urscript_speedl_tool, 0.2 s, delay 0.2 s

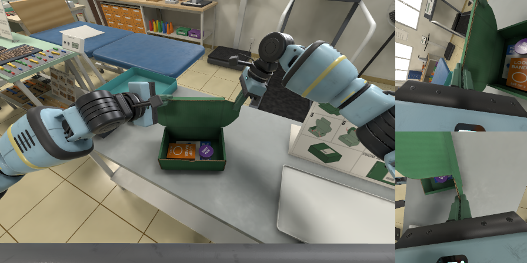R 137 364 440, -34 94 -1, 3 2 100, 2. L -92 306 403, 51 41 76, 0 88 -47, 2. Base. Head 0 49. Camera 554, 0 75 66, 100 0 0

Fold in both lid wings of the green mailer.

speedl(in_tool([0.000, 0.000, 0.000, 0.00, 0.00, 0.00]), a=5) # right
rq_move(254) # right
speedl(in_tool([0.002, 0.048, 0.004, 1.02, -0.02, 0.55]), a=5) # left
rq_move(255) # left
set_base([0.000, 0.000, 0.00])
set_head([0.00, 0.00])
